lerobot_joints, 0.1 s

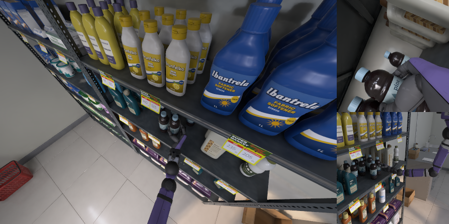R joints -13 6 82 -8 15 101, 584 206 1286, 49 82 30, 86 -51 -2, 60, tips 15 10 122, 20 84 123, 4 85 123, -13 85 119, -28 92 103. Torso joints 586. Base. Head 33 51. Camera 263 42 1864, 52 34 -78, 55 -83 0
{"j1.pos": -13.1, "j2.pos": 5.9, "j3.pos": 81.9, "j4.pos": -7.8, "j5.pos": 15.4, "j6.pos": 101.1, "grip.pos": 64, "thumb_x.pos": 15.1, "thumb_y.pos": 9.8, "thumb_z.pos": 122.5, "index_x.pos": 20.2, "index_y.pos": 84.4, "index_z.pos": 123.0, "middle_x.pos": 4.0, "middle_y.pos": 84.7, "middle_z.pos": 123.2, "ring_x.pos": -12.7, "ring_y.pos": 84.7, "ring_z.pos": 119.4, "little_x.pos": -27.5, "little_y.pos": 92.3, "little_z.pos": 103.0, "t1.pos": 586.4, "forward.pos": 0.0, "left.pos": 0.0, "turn_left.pos": 0.0, "pan.pos": 33.4, "tilt.pos": 51.2}

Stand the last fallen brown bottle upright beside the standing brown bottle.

{"j1.pos": -13.3, "j2.pos": 6.2, "j3.pos": 81.2, "j4.pos": -7.6, "j5.pos": 15.6, "j6.pos": 100.9, "grip.pos": 48, "thumb_x.pos": 18.7, "thumb_y.pos": 42.7, "thumb_z.pos": 114.5, "index_x.pos": 20.0, "index_y.pos": 66.1, "index_z.pos": 122.1, "middle_x.pos": 4.2, "middle_y.pos": 73.2, "middle_z.pos": 121.6, "ring_x.pos": -12.6, "ring_y.pos": 80.1, "ring_z.pos": 118.9, "little_x.pos": -27.5, "little_y.pos": 92.3, "little_z.pos": 103.0, "t1.pos": 586.6, "forward.pos": 0.0, "left.pos": 0.0, "turn_left.pos": 0.0, "pan.pos": 33.4, "tilt.pos": 51.2}
